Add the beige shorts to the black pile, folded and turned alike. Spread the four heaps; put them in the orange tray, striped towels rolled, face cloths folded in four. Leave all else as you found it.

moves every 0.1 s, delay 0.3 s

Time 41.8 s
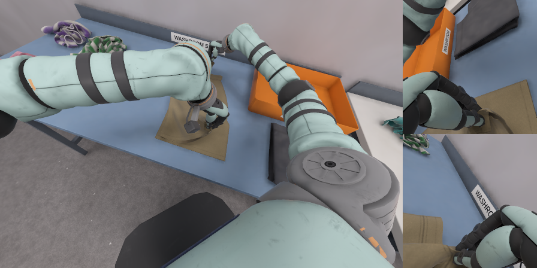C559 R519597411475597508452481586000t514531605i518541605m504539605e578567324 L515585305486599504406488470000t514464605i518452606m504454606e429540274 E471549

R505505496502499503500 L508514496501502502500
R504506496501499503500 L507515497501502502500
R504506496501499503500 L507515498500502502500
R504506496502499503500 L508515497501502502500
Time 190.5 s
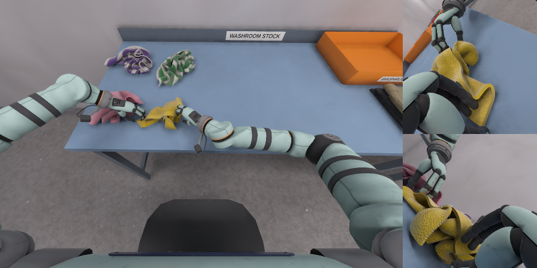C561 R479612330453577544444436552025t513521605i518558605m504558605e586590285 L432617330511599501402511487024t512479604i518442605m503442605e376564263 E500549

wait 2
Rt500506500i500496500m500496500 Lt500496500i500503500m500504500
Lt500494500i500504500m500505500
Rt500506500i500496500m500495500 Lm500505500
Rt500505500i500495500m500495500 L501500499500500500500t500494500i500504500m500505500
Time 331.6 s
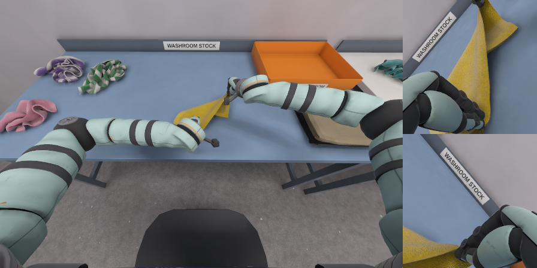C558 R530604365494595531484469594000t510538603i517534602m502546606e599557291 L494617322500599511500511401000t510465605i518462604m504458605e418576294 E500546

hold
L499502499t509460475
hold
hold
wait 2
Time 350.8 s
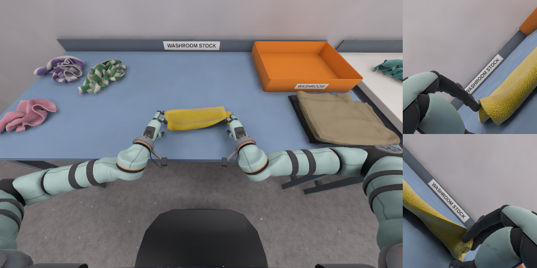C558 R526613327489577563487436575026t513520604i517558605m503558605e608580275 L461613327511577563487564424048t511489604i517446605m504410605e382588257 E500546

Rt500499500m500519499
hold
hold
hold
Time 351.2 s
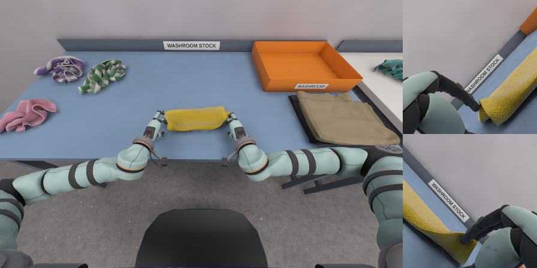C558 R526613327489577563487436575042t511511604i518555605m504577608e608580275 L461613327511577563487564424048t511489604i517446605m504410605e382588257 E500546

hold
hold
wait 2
R499499499
hold
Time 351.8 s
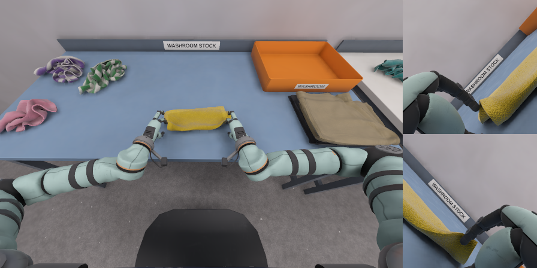C558 R526613327489577563487436575049t512511604i518555605m503590605e608580275 L461613327511577563487564424048t511489604i517446605m504410605e382588257 E500546

hold
hold
R503498498 L498498497
R505497496 L496497496e496495500
R505497495 L495497495e496494499
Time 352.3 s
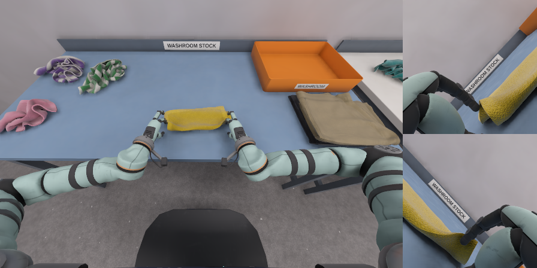C558 R526613327489577563487436575049t512511604i518555605m503590605e608580275 L461613327511577563487564424048t511489604i517446605m504410605e382588257 E500546

R505497495 L495498495e496496497
R505497495 L495497495e497496497
R505498495 L496497495e497496497
R505498496 L496497496
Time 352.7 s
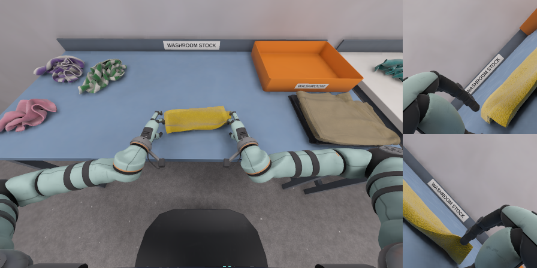C558 R528612325489577563487436575049t512511604i518555605m503590605e609579274 L459612325511577563487564424048t511489604i517446605m504410605e381586256 E500546

R505497496 L495498496
R505497495 L495498495
R505497495 L495496496
R506494497498499500500e506488500 L493494497499501501500
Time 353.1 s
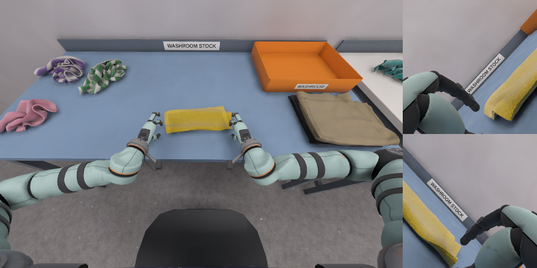C558 R530612324489577563487436575049t512511604i518555605m503590605e611578273 L457612324511577563487564424048t511489604i517446605m504410605e379584254 E500546

R508491498496498499500e509480501 L492492498497502501500
R509490498496498499500 L492490498495502501500
R509490498496498499500 L492490498495502501500
R509490498495498499500 L492490498496502501500
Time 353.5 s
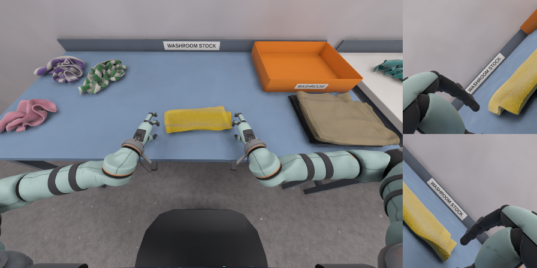C558 R533610322488578562486437577049t512511604i518555605m503590605e614576272 L454610322511578562485563424048t511489604i517446605m504410605e376581253 E500546

R509490499495498499500 L491490498496502501500
R508490498496497499500 L492490498496502501500
R508491498496498499500 L493490499496502501500
R505494498 L495493499
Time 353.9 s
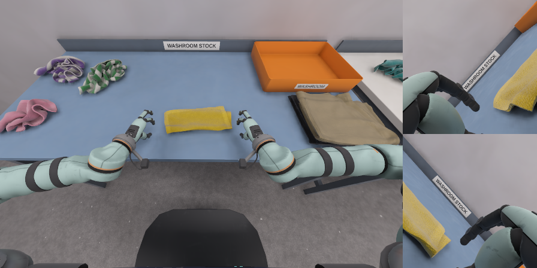C558 R537607322488582556482443580049t512511604i518555605m503590605e618567270 L451607322512582556482557420048t511489604i517446605m504410605e373572252 E500546

R502497499
hold
hold
R497496509494498498500t501504500i500503500m500497500 L502496507494502502500t501496500i500496500m500503500
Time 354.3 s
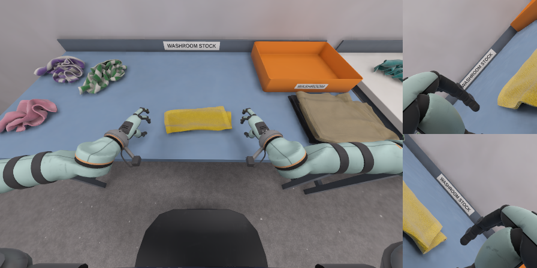C558 R539604321488585551480447582049t512511604i518555605m503590605e621560268 L448604321513585552480553418048t511489604i517446605m504410605e370564251 E500546

R495493518488496496500t501506500m500492500 L503493514488503504500t501494500m500509500
R494492521486496496500m500488500e490474517 L503492517486503504500m500512500
R494492521486497496500t501504500m500489500e489475517 L504492517486504504500t501496500m500512500
R494491521487497496500t500503500m500488500e488478516 L504492516486504505500t500497500m500512500
R494491520487496496500t500503500m500488500 L504491516486503505500t500497500m500512500
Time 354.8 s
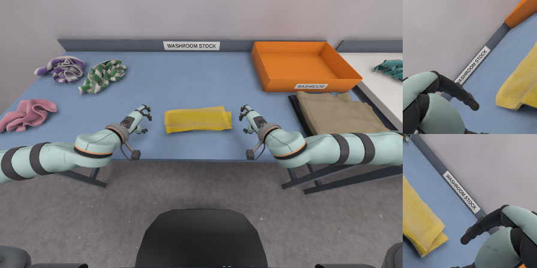C558 R538603325489590543476455586046t512514604i518556605m503587605e620555271 L449603324511589543476545414045t512486604i518443605m504413605e371560256 E500546

R495492520486496495500t500503500m500488500 L504491516486503504500t500497500m500512500
R495492521486497495500m500488500 L504492516487504504500m500512500
R494492521487497496500i500498500m500499500 L504492516487504504500t500498500i500503500m499500500
R493492519488496497500t501514497i500491498m500497499 L504493515487504504500t501485497i500510498m500502499
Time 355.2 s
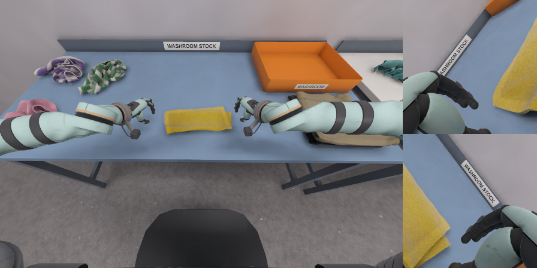C558 R536601334493597523469476592035t513518604i518558605m503572606e615546278 L450601332506597523469523408034t512482604i518442605m504428605e375553265 E500546

R494495514492492498500t500501500i500501500m500496500 L505496510492508503500t500499500i501500500m500504500
R495500509498488499500t500506498i500497499m500494499 L505499505498512501500t501493498i500503499m500506499
R495502506500486500500t500494501i500505501m500495500 L504502503500514500500t500507501i500494501m500505500
R495502505500486500500i500503501 L503502503501514500500t500505501
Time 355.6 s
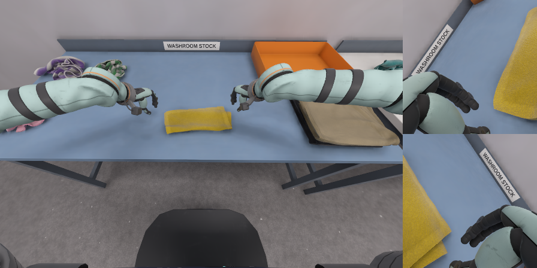C558 R533598343499600502463498593026t513522604i518555605m503565605e607539285 L452598338501600502463502407025t513478604i518445605m503435605e381549274 E500546

R495502506501486500500t500495501 L503502503501514500500
R495502507501486500500 L504502504500514500500
R495502507500486500500 L504502504500514500500
R495503506500486500500 L504502503500514500500
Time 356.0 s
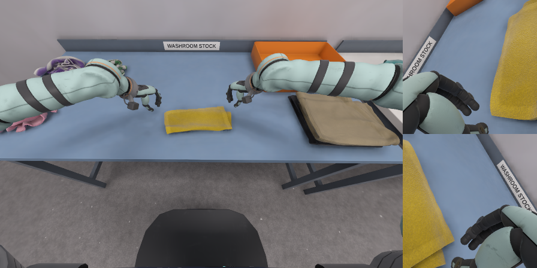C558 R531599347500600499445501583022t513523604i518556605m503558605e604540287 L453599341500600500445500417022t513477604i518444605m504442605e382550276 E500546

R494503505500485501500 L504503503500514499500
R494502506501485501500 L504503504500514499500
R495502506501486500500 L504502504500514500500
R495502506500486500500 L504502503501514500500
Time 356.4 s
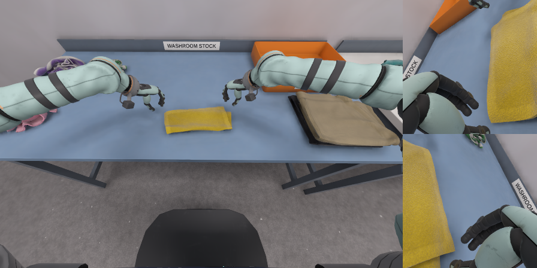C558 R528601350500600500428501569025t513521604i518558606m503558605e602543289 L455601343500600500428500431025t513479604i518442605m504442605e384552277 E500546

R496504505501485501500 L503504502502514498500
R498507503501485503500 L502506501502514495500
R498507503501485503500 L502507500502514493500
R497507503502484503500 L501507501502514493500
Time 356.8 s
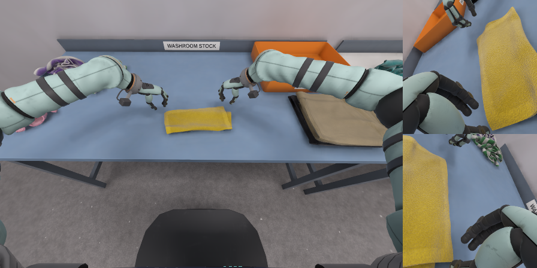C558 R526603354500600500414500551025t513521604i518558606m503558605e598548292 L457603345501600500414500449025t513479604i518442605m504442605e387556280 E500546

R498507503502484503500 L501507501502514494500
R498507503501485503500 L502507501503514494500
R498507504501485503500 L502507501503513494500
R498507503501486503500 L502507500502512494500
